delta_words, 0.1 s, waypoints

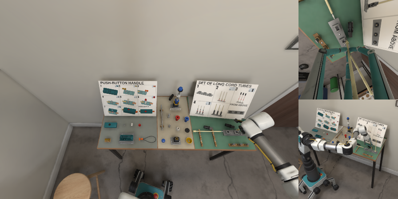R 643 909 336, 29 93 21, 74 -36 57, 3, tips 0 -10 199, 7 5 199, -5 3 198. Base. Camera 1012, -1 84 54, 100 1 0

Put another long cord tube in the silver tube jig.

R right 2 down 2 tipnear 5 cw 10 tipleft 4 close 3t500505498i497494498m500499500 B500500500
